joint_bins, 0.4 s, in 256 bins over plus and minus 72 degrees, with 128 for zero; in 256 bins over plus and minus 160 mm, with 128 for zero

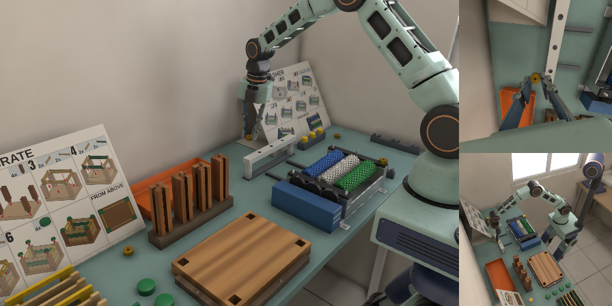R joints 10 44 2 82 0 48 -119, 630 -82 142, 10 1 -99, -93 -36 -10, 24. Torso joints 386. Base. Camera -110 820 654, 61 -66 -45, -73 -68 0

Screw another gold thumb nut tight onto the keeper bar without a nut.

139 105 143 167 116 119 81 0 128 128 128 128
